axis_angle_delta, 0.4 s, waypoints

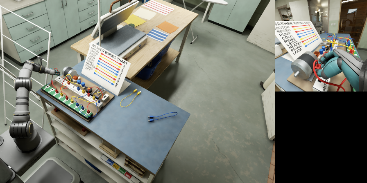R 569 278 1019, 74 3 -67, 4 -100 0, 12, tips 13 25 104, 18 49 105, 3 50 105. Base. Camera -162 -790 2156, 62 29 -73, 53 -84 12

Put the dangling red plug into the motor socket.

position: -0.1 0.1 -3.1; rotation: 0.94 0.24 -0.25 2.5; gripper: 0.0; thumb: 0.2 1.7 -0.6; index: -0.1 -1.2 -0.5; middle: 0.0 -0.7 -0.3
base: 0.0 0.0 0.0
